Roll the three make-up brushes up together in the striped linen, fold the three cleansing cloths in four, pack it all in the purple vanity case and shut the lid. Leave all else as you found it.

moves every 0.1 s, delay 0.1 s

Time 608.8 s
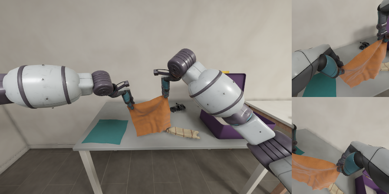C524 R533561397501598518496482598000t520547653i529560654m506559654e615577312 L482578392532594512501512401000t523452654i531438655m506443653e370521292 E500524

R500520493 L496493498502497515500e514479506
R500519494499501501500 L497494498503497514500e514481506
R499517495 L498495498502498512500
R499514496 L498496499501498510500
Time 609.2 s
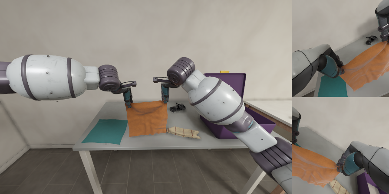C524 R532568394500598518497483598000t520547653i529560654m506559654e616582309 L479574391510598516502516401000t523452654i531437655m506443653e375513295 E500524

R499511497e505504495 L498498499501498507500
L499499500501499504500
hold
L500500500
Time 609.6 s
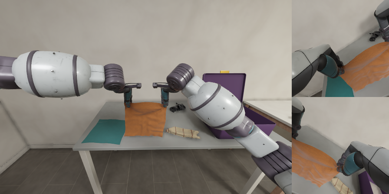C524 R532573393500599517498483599000t520547653i529560654m506559654e618585308 L478573391500598518503518402000t523451654i531437655m506443653e378509296 E500524

R500500500
hold
hold
hold
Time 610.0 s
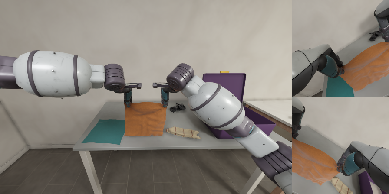C524 R532573393500599517498483599000t520547653i529560654m506559654e618585308 L478573391499598518503518402000t523451654i531437655m506443653e379509296 E500524

hold
hold
hold
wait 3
R500500491 L500500491499500500500
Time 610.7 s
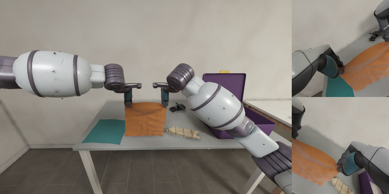C524 R532573393500599517498483599000t520547653i529560654m506559654e618585308 L478573391499598518503518402000t523451654i531437655m506443653e379509296 E500524

R500501482499500500500 L499501482
R501501474 L498501474498500500500
R501501469498500500500 L498502469497500500500e491496490
R501503469497500500500 L499503469497500500500e492494490
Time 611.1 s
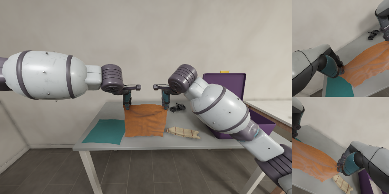C524 R533574384500599516498484599000t520547653i529560654m506559654e620586306 L477574383500599516503516401000t523451654i531437655m506443653e376510294 E500524

R501505472497500500500 L499505473497501500500
R501506477497501500500 L499506477497501500500
R501508481497501500500 L499508481496500500500
R500510485496500500500 L499510485496500500500
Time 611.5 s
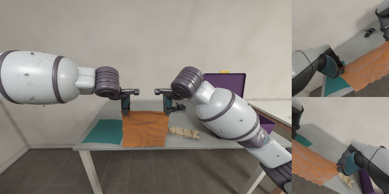C524 R533575373500599513498487599000t520547653i529561654m506559654e623588303 L477576372500599513502513401000t523451654i531437655m506443653e372509291 E500524

R500514488496500500500e504504495 L500514488496500500500
R500521490496500500500 L500521490496500500500
R501527492495500500500 L500527492495500501500e502507505
R500528496495500500500 L500528496495500501500e503507506
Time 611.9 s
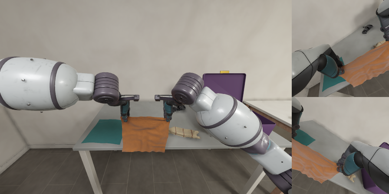C524 R533583368499600508498492600000t520547653i529561654m506559654e624591301 L477583366500600507502507400000t523451654i531437655m506443653e371511290 E500524

R500524501495500500500 L500524501495500500500e504506506
R500521507494500500500 L500521507494500500500
R500517513493500500500 L499517514493500500500
R500515520493500500500 L499515521493500500500
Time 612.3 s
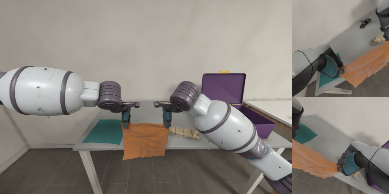C524 R533593369499600499498500600000t520548653i529561654m506559654e624595298 L477593367500600499502499400000t523451654i531437655m506443653e373514293 E500524

R500514526493500500500 L500514526493500500500
R500513530493500499500 L500513529493500500500e515504514
R500512532493500500500 L500512531493500500500e517504515
R500512532493500500500 L499511532494500499500e517507515
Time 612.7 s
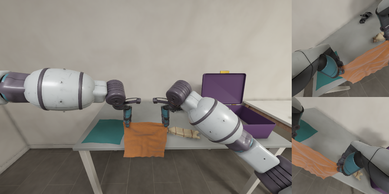C524 R533599379500599488498512599000t520548653i529561654m506559654e619595302 L477599378500599488502488401000t523451653i531437655m506443653e378517299 E500524

R501512531494500500500 L499512532494500499500e517508515
R500512530495500500500 L499511530494500500500
R500512527495500500500 L500512527495500500500
R500513526496500500500 L500512525496500500500
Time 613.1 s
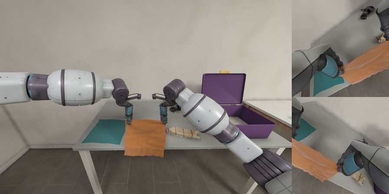C524 R533604391500598478498522598000t520548653i529561654m506559654e612593307 L477604390500598478502478402000t523451653i531437655m506443653e386520305 E500524

R500512526497500500500 L499512525496500500500
R499512525496500500500 L499512525496500500500e519507513
R500512525496500499500 L499513525496500500500
R500511526497500499500 L500511526496500500500
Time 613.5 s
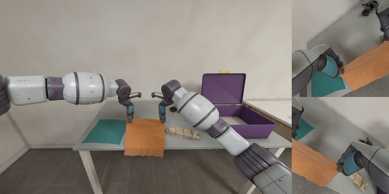C524 R532609402500596471498529596000t520548653i529561654m506559654e605591311 L476609400501596471502471404000t523451653i531437655m506443653e393525311 E500524

R500512526497500500500 L500512526496500500500
R500512526496500500500 L499512526497500500500
R500511526496500500500 L499511525497500500500
R500511526496500500500 L499510526496500500500
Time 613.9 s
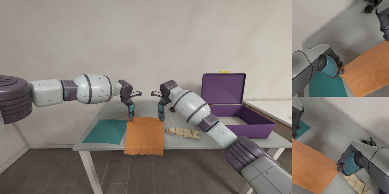C524 R532614412500594465498535594000t520548653i529561654m506560654e597588316 L476614411501594465501465406000t523451653i532437655m506443653e402530317 E500524

R500510526497500500500 L500511526496500501500e530512513
R500510523497500499500 L500510523497500501500e529511513
R500509520498500499500e481485510 L500509520497500500500e524510510
R500506516498500500500 L500506516498500500500
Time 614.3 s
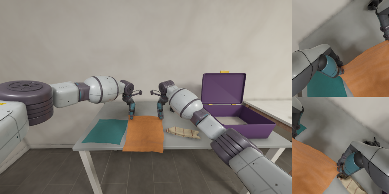C524 R532618422501591459498541591000t520548653i529561654m506560654e587582321 L476618421501591459502459409000t523451653i532437655m506443653e414535322 E500524

R500503512499500500500 L500503512499500500500
R500503506 L500503505
hold
hold
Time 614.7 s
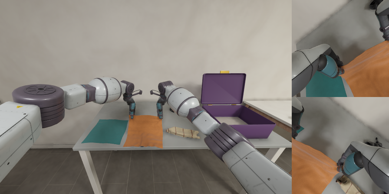C524 R532620427500591458498542591000t520548653i529561654m506560654e581578324 L476620425501590457501457410000t523451653i532437655m506442653e421539325 E500524

hold
hold
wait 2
L499500500
L499500500
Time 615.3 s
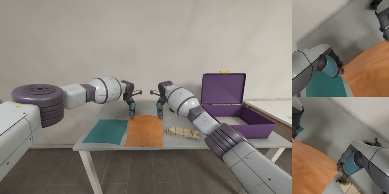C524 R532620427501591458498542591000t520548653i529561654m506560654e581578324 L476620425501591458502458409000t523451653i532437655m506442653e421539325 E500524

hold
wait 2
R501500503501501500500 L499500504
R501500507 L499500509502500500500
R500500509502501499500 L500500511502501501500
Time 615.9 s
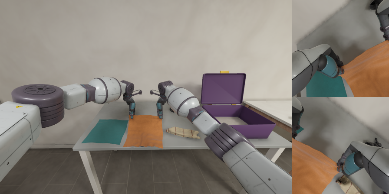C524 R532620427500591459498541591000t520548653i529561654m506560654e581578324 L476620426501591458502458409000t523451653i532437655m506442653e421539325 E500524

R500500508502501499500 L500500511502501501500
R501501508502501499500 L500500511503501500500
R502501508502501500500 L500500510503501500500
L499500506
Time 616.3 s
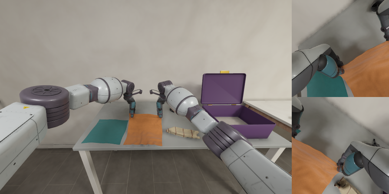C524 R532620431500592461500539592000t520548653i529561654m506560654e579576325 L476620431500592461501461408000t523451653i532437655m506442653e424541326 E500524

R500500501
hold
hold
hold
L500500500
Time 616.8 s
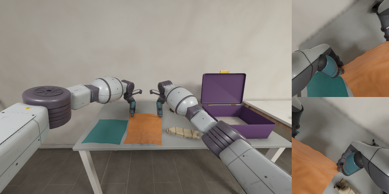C524 R532620432500593462500538593000t520548653i529561654m506560654e578576325 L476620432500593462500462407000t523451653i532437655m506442653e425541326 E500524

R501500499502500499500 L500499499502500500500
R500499496505500499500 L499498496505500500500
R499498491509501500500 L498497492508500500500
R498497486512501500500 L498497487512501500500e463483488
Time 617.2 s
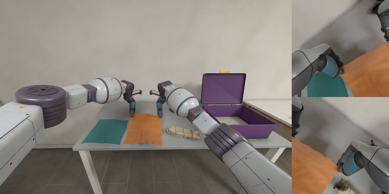C524 R532620431501594467501533594000t520548653i529561654m506559654e581578324 L475620431500594467500467406000t523451653i532437655m506443653e422540325 E500524

R499497484514501500500 L498497485514501499500
R499498483514500500500 L498498483514501499500
R498498483514500500500 L498499483514501499500
R498500482514501499500e529518481 L498500483514501499500
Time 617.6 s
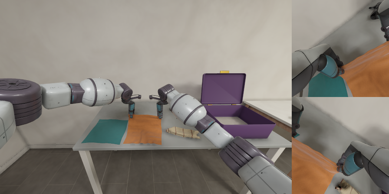C524 R531619426500599487501513599000t520548653i529561654m506559654e594589317 L475619426499599486499486401000t523451653i531437655m506443653e407533320 E500524

R498501481514501500500 L498500482514501499500
R499501481514500500500 L498501481514501499500e474495486
R499502480514500500500 L498502481515500499500e475500486
R499504480514500499500 L499504480515500499500e475506486
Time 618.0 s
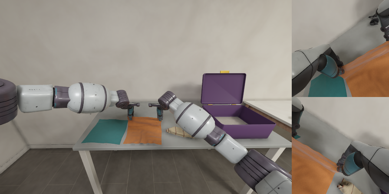C524 R530619419501600508502492600000t520547653i529561654m506559654e606597309 L474619420500600507498507400000t523452654i531438655m506443653e395530313 E500524

R499507479514501499500 L499507479514500499500e478512488
R499509478514501500500 L498509479514500500500
R500507479514500500500 L498507480514501500500
R499510478514500499500 L498510478514501499500
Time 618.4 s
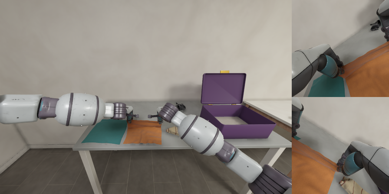C524 R530621410501596528503472596000t520547653i529561654m506559654e614604299 L474621412500596528498528404000t523452654i531438655m506443653e385534308 E500524

R499510479514500499500 L498510479514500499500e484525489
R499511479514500499500 L498512479514500499500e487524490
R500512480514500499500 L499513480514500500500
R499515479513500499500 L498515479513500500500
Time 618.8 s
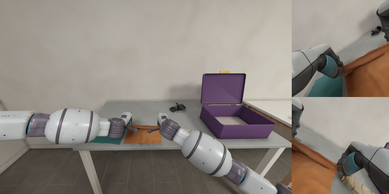C524 R530625402502588547502453588000t520547653i529560654m506559654e620613289 L474625404502588547498547412000t523452654i531438655m506443653e378545303 E500524

R499516480513500499500e509519474 L498516480513500500500
R499517480514500499500e508518474 L497517480514500500500
R499517480513500499500 L498517480513500500500
R499515480510500500500 L498515480510500499500e497520494
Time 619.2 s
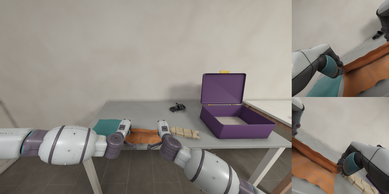C524 R529630394502577563501436577000t520547653i529560654m506559654e624620278 L473630396502577563497563423000t523452654i531438655m506443653e374556299 E500524

R500514482508500500500 L498515482508499499500
R500513484506500500500 L498514485506499500500
R500512488505501499500 L499512487504500501500
R499508491 L499508490503500500500
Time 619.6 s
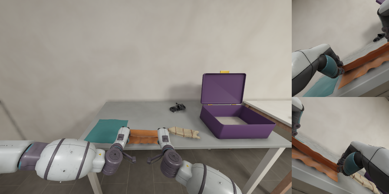C524 R529635387502570571502429570000t520547653i529560654m506559654e626626268 L473635389502570571498571430000t523452654i531438655m506443653e373564297 E500524

R499506494502500500500 L499506494502500500500
hold
L499501500
hold
